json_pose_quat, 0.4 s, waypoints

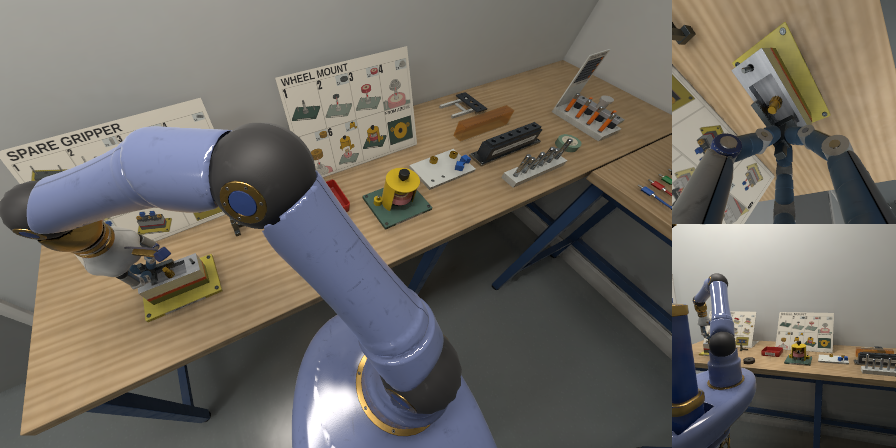R 374 447 127, 18 3 -98, -66 75 -10, 8, tips 0 -13 147, 9 5 146, -11 7 147. Base. Head -14 54. Camera 11 133 666, 57 -14 -81, -24 -97 0
{"arm": {"position": [0.374, 0.447, 0.127], "rotation": [0.089, -0.354, 0.931, -0.018], "gripper": 0.008, "thumb": [0.000, -0.013, 0.147], "index": [0.009, 0.005, 0.146], "middle": [-0.011, 0.007, 0.147]}, "base": [0.000, 0.000, 0.000], "head": [-0.246, 0.943]}

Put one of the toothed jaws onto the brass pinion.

{"arm": {"position": [0.372, 0.447, 0.122], "gripper": 0.000, "thumb": [0.000, -0.002, 0.141], "index": [-0.003, -0.002, 0.139], "middle": [0.003, -0.005, 0.138]}}
